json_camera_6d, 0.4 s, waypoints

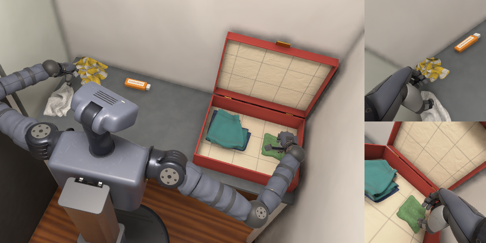R 442 110 1560, -2 40 92, 18 -90 40, 30, tips 15 24 124, 21 69 125, 4 69 125, -12 70 121, -27 72 110. L -533 -200 1671, -7 55 84, -22 81 -55, 42, tips 15 -19 124, 21 -75 125, 4 -76 125, -12 -76 122, -28 -78 109. Base. Camera 1484, 7 -55 -83
{"right": {"position": [0.442, 0.110, 1.560], "rotation": [-0.983, -0.173, 0.055, 0.180, -0.900, 0.397], "gripper": 0.030, "thumb": [0.015, 0.024, 0.124], "index": [0.021, 0.069, 0.125], "middle": [0.004, 0.069, 0.125], "ring": [-0.012, 0.070, 0.121], "little": [-0.027, 0.072, 0.110]}, "left": {"position": [-0.533, -0.200, 1.671], "rotation": [0.973, 0.223, -0.068, -0.223, 0.808, -0.546], "gripper": 0.042, "thumb": [0.015, -0.019, 0.124], "index": [0.021, -0.075, 0.125], "middle": [0.004, -0.076, 0.125], "ring": [-0.012, -0.076, 0.122], "little": [-0.028, -0.078, 0.109]}, "base": [0.000, 0.000, 0.000]}

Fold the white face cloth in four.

{"right": {"position": [0.440, 0.109, 1.560], "rotation": [-0.984, -0.172, 0.055, 0.180, -0.900, 0.398], "gripper": 0.032, "thumb": [0.015, 0.021, 0.124], "index": [0.021, 0.072, 0.125], "middle": [0.004, 0.072, 0.125], "ring": [-0.012, 0.073, 0.121], "little": [-0.027, 0.075, 0.110]}, "left": {"position": [-0.534, -0.199, 1.671], "rotation": [0.973, 0.223, -0.068, -0.223, 0.807, -0.546], "gripper": 0.044, "thumb": [0.015, -0.016, 0.124], "index": [0.021, -0.077, 0.125], "middle": [0.004, -0.078, 0.125], "ring": [-0.012, -0.079, 0.122], "little": [-0.028, -0.081, 0.109]}, "base": [0.000, 0.000, 0.000]}
